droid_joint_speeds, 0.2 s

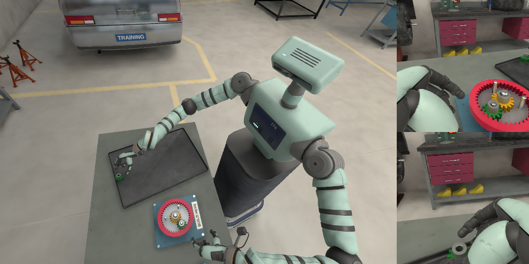R joints 51 33 -38 68 32 -49 114, 707 -183 70, 48 56 -68, 76 -65 0, 20, tips 12 16 105, 13 62 105, 5 36 62. L joints 29 64 -22 104 106 -54 46, 505 230 149, -9 -70 -71, -99 12 0, 40, tips 12 -3 104, 13 -75 106, 5 -36 62. Torso joints 280. Base. Camera 626 301 878, -34 -53 -77, -89 46 8

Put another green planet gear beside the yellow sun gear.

[0.18, -0.17, -0.09, -0.69, -0.06, 0.48, -0.24, 0.75, 0.000, 0.000, 0.000, 0.000, 0.000, 0.000, 0.000, 0.000, 0.000, 0.00, 0.00, 0.00, 0.00, 0.00, 0.00, 0.00, 0.50, 0.000, 0.000, 0.000, 0.000, 0.000, 0.000, 0.000, 0.000, 0.000, 0.000, 0.000, 0.000, 0.00]
